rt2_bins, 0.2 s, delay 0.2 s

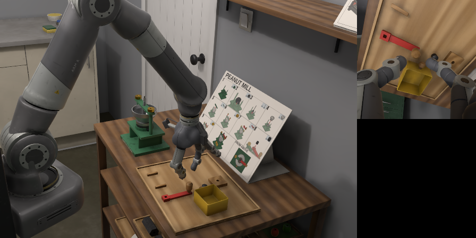R 521 -135 107, 5 0 -100, 100 4 5, 35, tips 0 -30 176, 30 124 157, 0 28 178, -30 122 159. Camera -350 -863 855, 67 60 -45, 68 -73 4

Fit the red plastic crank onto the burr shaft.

0 128 128 126 128 128 128 196 128 128 128 128 128 128 128 128 128 128 128 128
